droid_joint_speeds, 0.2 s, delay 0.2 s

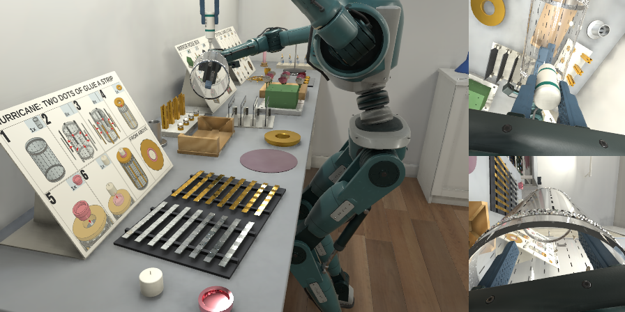R joints 76 29 -91 80 -5 53 -24, 466 59 218, -25 97 -1, -21 -4 98, 82. L joints 134 11 -113 71 -46 94 -22, 470 44 377, 0 1 -100, 96 27 0, 29. Torso joints 369. Base. Camera 104 1245 459, 21 -89 -40, -97 -23 0

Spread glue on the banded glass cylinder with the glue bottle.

[-0.02, 0.00, 0.00, -0.01, 0.03, 0.02, 0.07, 0.00, 0.00, 0.00, 0.00, 0.00, 0.00, 0.00, 0.00, 0.77, 0.000, 0.000, 0.000, 0.00]
